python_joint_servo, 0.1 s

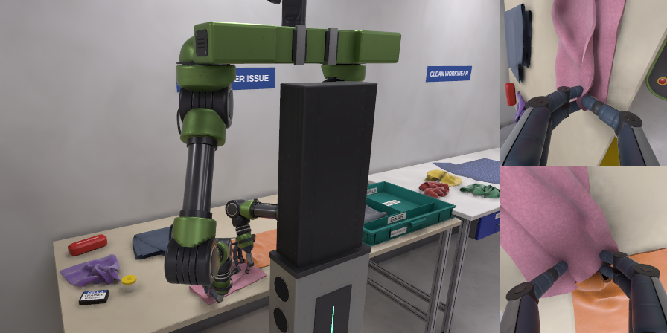R joints -28 1 81 16 -112 30, 371 -42 23, 12 0 -99, 99 0 12, 46, tips 0 -32 145, 12 31 147, -12 31 147. L joints -36 -39 111 3 -66 41, 261 150 37, 67 0 -74, -74 -14 -66, 0, tips 0 5 140, 12 -8 144, -12 -8 144. Torso joints 788. Base. Camera -758 596 815, 83 -49 -28, -51 -86 0
right.servo_j([-0.490, 0.018, 1.422, 0.280, -1.950, 0.528])
right.gripper.move(0.046)
right.move_thumb(0.000, -0.032, 0.145)
right.move_index(0.012, 0.031, 0.147)
right.move_middle(-0.012, 0.031, 0.147)
left.servo_j([-0.632, -0.687, 1.930, 0.057, -1.158, 0.717])
left.gripper.move(0.000)
left.move_thumb(0.000, 0.005, 0.140)
left.move_index(0.012, -0.008, 0.144)
left.move_middle(-0.012, -0.008, 0.144)
torso.move(0.788)
base.move(0.000, 0.000, 0.000)

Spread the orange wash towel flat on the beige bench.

right.servo_j([-0.491, 0.019, 1.412, 0.285, -1.951, 0.525])
right.gripper.move(0.004)
right.move_thumb(0.000, -0.004, 0.135)
right.move_index(0.012, 0.009, 0.141)
right.move_middle(-0.012, 0.009, 0.141)
left.move_thumb(0.000, -0.015, 0.127)
left.move_index(0.012, 0.012, 0.134)
left.move_middle(-0.012, 0.013, 0.133)
